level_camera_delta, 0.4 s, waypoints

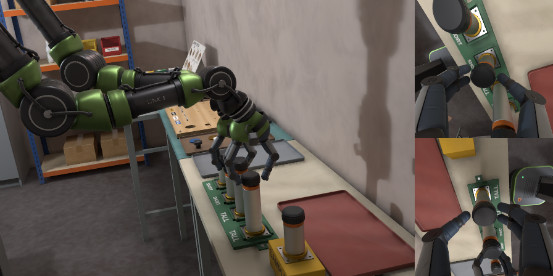R 55 439 967, -5 100 -1, -99 -5 -11, 48, tips 0 -33 146, 12 32 147, -12 31 147. L 17 490 1157, -12 99 4, 94 13 -32, 48, tips 0 33 146, 12 -31 146, -12 -32 146. Base. Camera 1439, -3 33 94, 99 10 0

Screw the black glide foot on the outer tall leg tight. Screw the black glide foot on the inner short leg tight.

R500501500500505500490t500505500i500495500m500495500 L500500500500506500490t500495500i500505500m500505500 B500500500
